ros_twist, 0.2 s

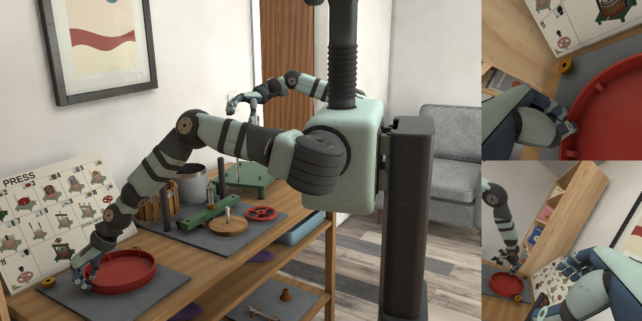R 425 -302 352, 7 67 -74, 60 57 57, 59, tips 13 3 105, 18 75 106, 3 75 105, -10 76 102. L 643 261 33, 0 0 -100, -82 -57 0, 0, tips 16 -36 103, 17 -47 106, 3 -40 104, -10 -35 99. Base. Camera -95 1014 643, 36 -89 -30, -93 -36 -5

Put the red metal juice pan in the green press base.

right_twist: {linear: {x: 0.000, y: 0.000, z: 0.000}, angular: {x: 0.00, y: 0.00, z: 0.00}}
right_gripper: {position: 0.060}
right_thumb: {thumb_x: 0.000, thumb_y: 0.000, thumb_z: 0.000}
right_index: {index_x: 0.000, index_y: 0.000, index_z: 0.000}
right_middle: {middle_x: 0.000, middle_y: 0.000, middle_z: 0.000}
right_ring: {ring_x: 0.000, ring_y: 0.000, ring_z: 0.000}
left_twist: {linear: {x: 0.031, y: -0.057, z: 0.001}, angular: {x: 0.02, y: 0.01, z: -0.74}}
left_gripper: {position: 0.000}
left_thumb: {thumb_x: 0.000, thumb_y: 0.000, thumb_z: 0.000}
left_index: {index_x: 0.000, index_y: 0.000, index_z: 0.000}
left_middle: {middle_x: 0.000, middle_y: 0.000, middle_z: 0.000}
left_ring: {ring_x: 0.000, ring_y: 0.000, ring_z: 0.000}
cmd_vel: {linear: {x: 0.000, y: 0.000}, angular: {z: 0.00}}
